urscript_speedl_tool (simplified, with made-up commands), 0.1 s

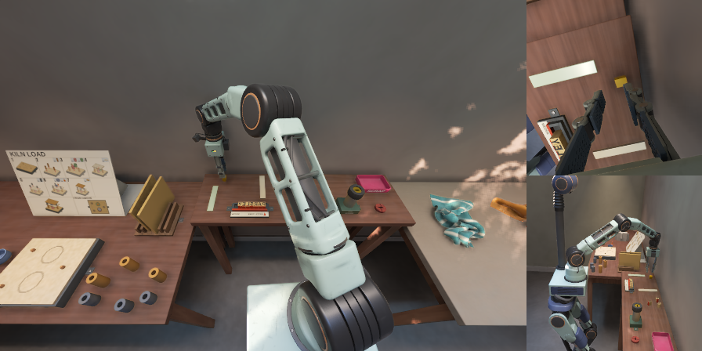R -187 577 569, 1 100 -1, -3 1 100, 34. Base. Camera 659, 0 73 68, 100 0 0

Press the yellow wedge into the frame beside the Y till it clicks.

speedl(in_tool([0.021, 0.046, 0.024, 0.02, 0.01, -0.07]), a=5)
rq_move(192)
set_base([0.000, 0.000, 0.00])
